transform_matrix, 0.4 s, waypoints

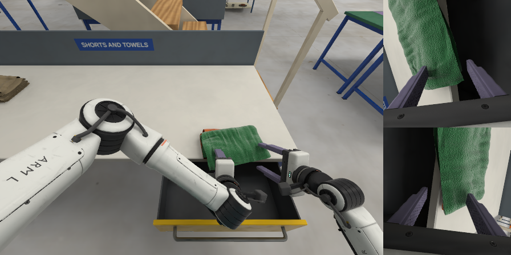R 451 -269 831, 74 24 -63, 65 0 76, 81. L 426 -99 827, 75 -5 -66, -66 0 -75, 81. Base. Head 0 49. Camera 147 0 1356, 65 0 -76, 0 -100 0
right matrix: -0.180 0.652 0.737 0.451 0.971 0.000 0.237 -0.269 0.155 0.758 -0.633 0.831; gripper: 0.081
left matrix: -0.038 -0.661 0.749 0.426 -0.999 -0.001 -0.051 -0.099 0.034 -0.750 -0.660 0.827; gripper: 0.081
base: 0.000 0.000 0.000
head: -0.001 0.860

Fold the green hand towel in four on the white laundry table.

right matrix: -0.184 0.630 0.754 0.466 0.971 -0.001 0.238 -0.270 0.150 0.776 -0.612 0.844; gripper: 0.067
left matrix: -0.039 -0.643 0.765 0.441 -0.999 0.000 -0.051 -0.099 0.033 -0.766 -0.642 0.843; gripper: 0.067
